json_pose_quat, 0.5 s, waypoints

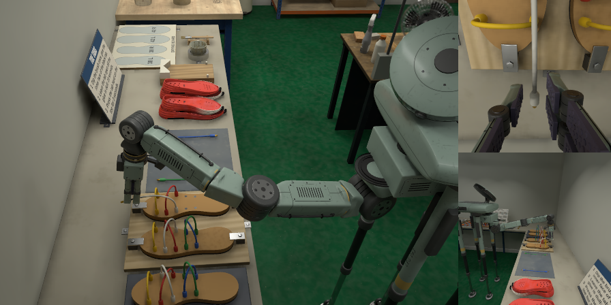R 913 -92 129, 17 4 -98, -1 100 4, 26. Base. Camera 736 752 1027, -9 -74 -66, -99 10 3
{"arm": {"position": [0.913, -0.092, 0.129], "rotation": [0.084, -0.004, 0.996, 0.022], "gripper": 0.026}, "base": [0.000, 0.000, 0.000]}

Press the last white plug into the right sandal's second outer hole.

{"arm": {"position": [0.915, -0.092, 0.116], "rotation": [0.082, -0.006, 0.996, 0.020], "gripper": 0.000}}
